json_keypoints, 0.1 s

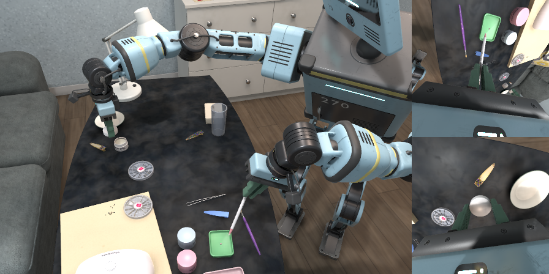R 569 -663 85, 0 -2 -100, -58 -82 1, 46. L 628 -132 137, 8 -44 -89, 51 -75 42, 6. Camera 1162 55 776, -66 -39 -64, -51 86 0
{"right": {"points": [569.8, -660.8, 205.1, 588.5, -635.7, 84.7, 550.3, -689.6, 85.6]}, "left": {"points": [618.0, -79.3, 244.5, 634.7, -142.3, 142.9, 621.3, -122.5, 131.9]}}

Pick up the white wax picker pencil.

{"right": {"points": [560.3, -646.7, 189.1, 576.1, -625.7, 68.7, 543.7, -671.5, 69.5]}, "left": {"points": [617.9, -79.2, 244.5, 633.1, -139.8, 141.6, 622.9, -124.9, 133.2]}}
